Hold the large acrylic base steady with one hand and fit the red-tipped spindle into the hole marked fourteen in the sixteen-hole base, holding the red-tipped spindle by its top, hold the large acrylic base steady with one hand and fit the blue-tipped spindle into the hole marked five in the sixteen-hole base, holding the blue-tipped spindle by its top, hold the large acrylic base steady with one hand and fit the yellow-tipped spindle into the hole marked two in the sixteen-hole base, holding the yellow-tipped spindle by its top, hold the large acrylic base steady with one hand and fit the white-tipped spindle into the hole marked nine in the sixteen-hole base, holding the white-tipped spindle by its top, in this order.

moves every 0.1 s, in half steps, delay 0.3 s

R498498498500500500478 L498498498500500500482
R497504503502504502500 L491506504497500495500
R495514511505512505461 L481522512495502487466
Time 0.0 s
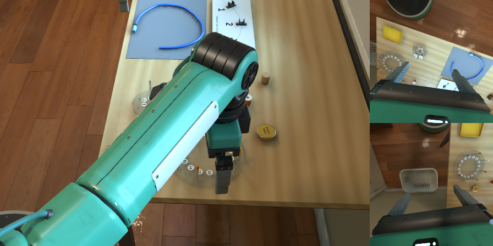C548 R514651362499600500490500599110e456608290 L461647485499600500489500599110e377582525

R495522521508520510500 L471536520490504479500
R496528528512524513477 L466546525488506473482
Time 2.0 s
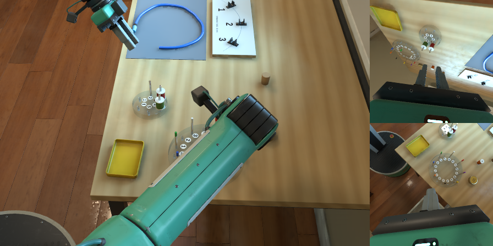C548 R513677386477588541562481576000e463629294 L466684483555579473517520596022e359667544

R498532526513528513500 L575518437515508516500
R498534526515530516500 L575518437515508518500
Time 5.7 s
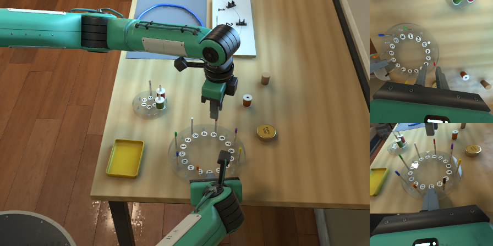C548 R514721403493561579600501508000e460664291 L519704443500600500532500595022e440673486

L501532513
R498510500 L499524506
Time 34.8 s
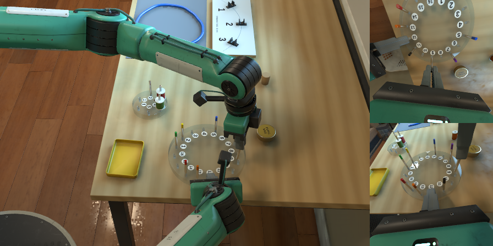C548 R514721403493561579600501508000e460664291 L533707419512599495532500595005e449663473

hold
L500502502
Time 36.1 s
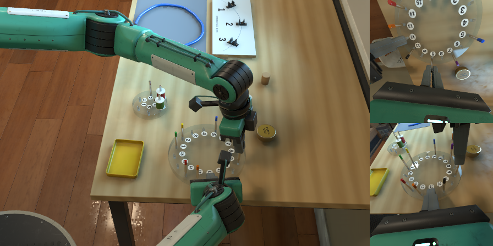C548 R514721403493561579600501508000e460664291 L533712419516599494532501595005e448666474

L500502500500500500517
hold
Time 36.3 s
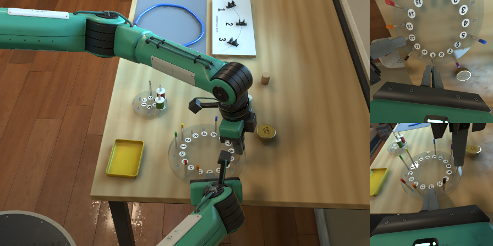C548 R514721403493561579600501508000e460664291 L533713419516599494532501595005e447666474

hold
hold
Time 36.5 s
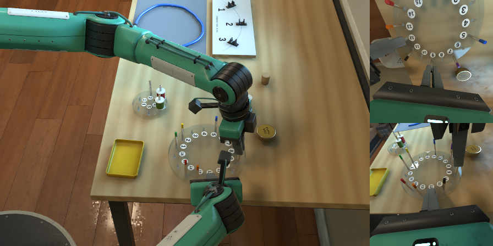C548 R514721403493561579600501508000e460664291 L533713419516599494532501595010e447666473

R496508499 L498494502
R497498495 L498480502
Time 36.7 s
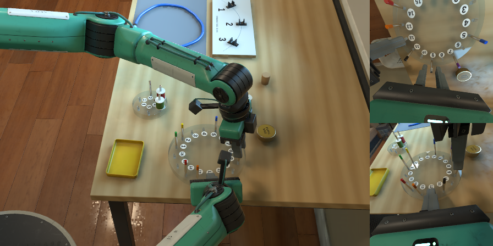C548 R514721403493561579600501508000e460664291 L533713419516599494532501595022e448666473

R495486493 L498464502
R491470484 L496448501e506472501
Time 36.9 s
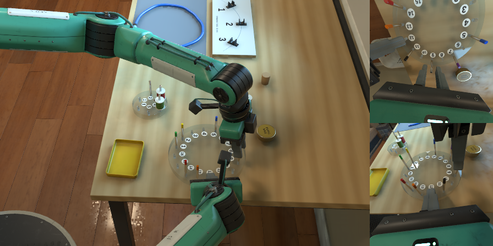C548 R514721403493561579600501508000e460664291 L533713419516599494532501595022e447666473

R485456474 L487438501e505468507
R480444463 L472424504e502468519
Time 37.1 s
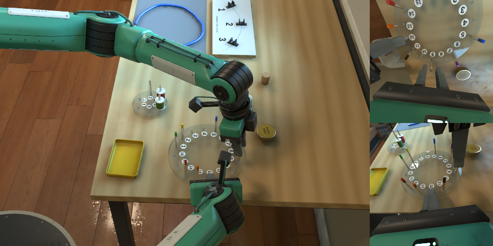C548 R514721402493561579600501508000e460663290 L533710419516599494532501595022e448665474

R475438456500500500522 L458416507
R473434453 L444414510
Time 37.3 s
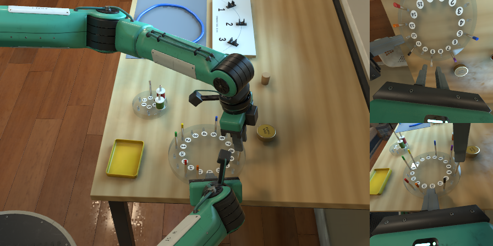C548 R513716400493562578600501508000e459660287 L533703419516599494532501595022e448661475

R475436456 L436424511
R480446463 L443442510
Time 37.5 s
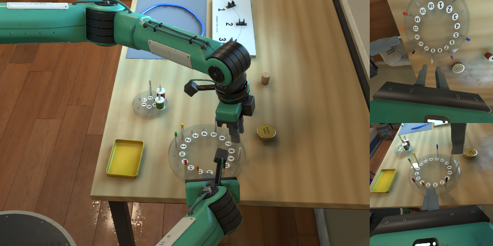C548 R511710395493562578600501508006e457656281 L528694420516599494532501595022e448658479

R485462474 L455460509
R491480486 L476480505
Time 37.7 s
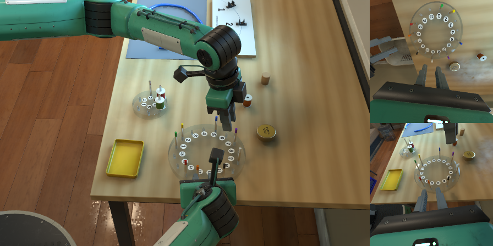C548 R508703390493562578600501508022e455652275 L522686421516598494532501595022e446656484

L491494502
hold
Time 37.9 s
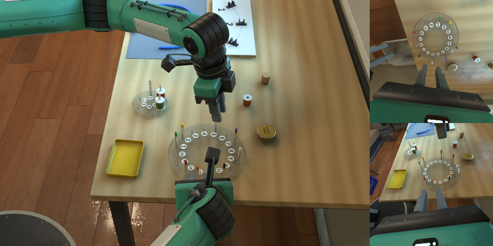C548 R507698387493562578600501508022e453650271 L517681422516598494532500595022e445655487

R500498502
hold
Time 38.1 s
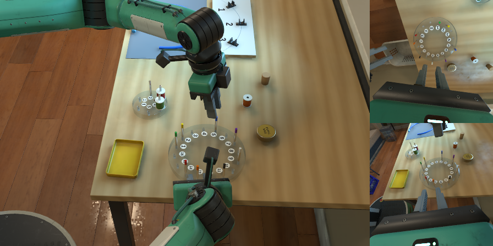C548 R506698386493562578600501508022e453650271 L516681422516599494532501595022e445655487

hold
hold
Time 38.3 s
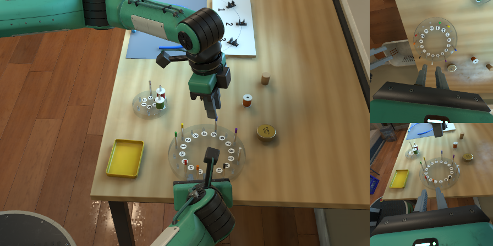C548 R507698386493562578600501508022e453650271 L516681422516599494532501595022e445655487

L496496501
hold
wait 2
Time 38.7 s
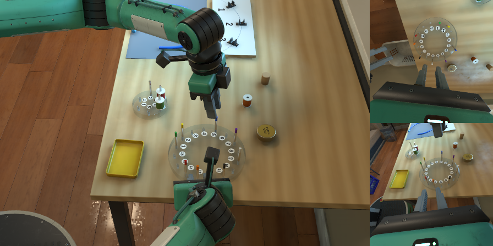C548 R507698386493562578600501508022e453650271 L516681422516599494532501595022e445655487

hold
hold
